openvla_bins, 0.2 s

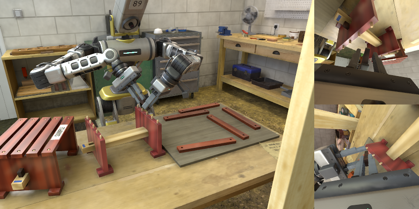R -66 -23 946, 57 81 -9, -73 56 39, 11. L -36 1 940, -60 71 37, -39 15 -91, 34. Base. Camera 580, -2 -92 -38

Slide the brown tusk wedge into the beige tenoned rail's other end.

128 128 128 128 128 128 0 140 126 126 127 128 127 80 128 128 128
